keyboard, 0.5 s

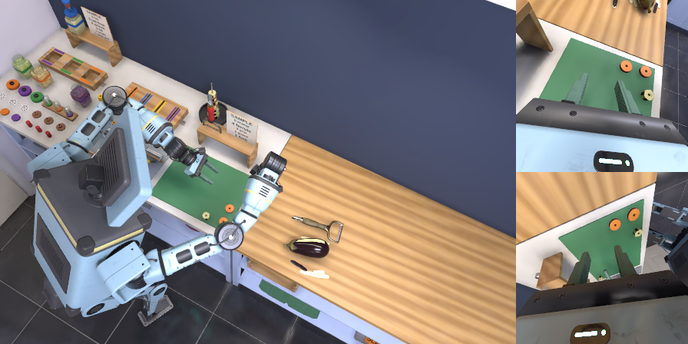R 52 1430 737, -37 93 4, -53 -17 -83, 44. L -113 1507 814, 72 65 -26, -34 -1 -94, 50. Base. Camera 1612, 5 87 49, 100 -5 0

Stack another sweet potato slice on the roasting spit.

L> d53 f33 s87 e7
